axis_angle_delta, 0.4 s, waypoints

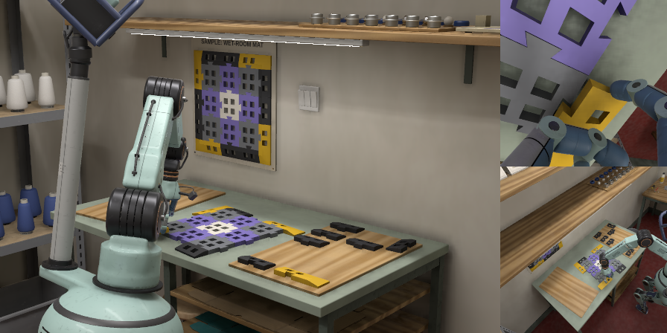R 357 376 35, -18 4 -98, -98 10 19, 54, tips 0 28 103, 34 18 147, -34 17 148. Base. Camera -1079 -1336 749, 71 66 -23, 68 -73 0

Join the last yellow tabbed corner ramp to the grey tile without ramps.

position: 0.0 0.0 -1.3; gripper: 3.9; thumb: 0.0 0.0 -0.1; index: -2.0 -0.2 -0.5; middle: 2.2 -0.3 -0.5
base: 0.0 0.0 0.0
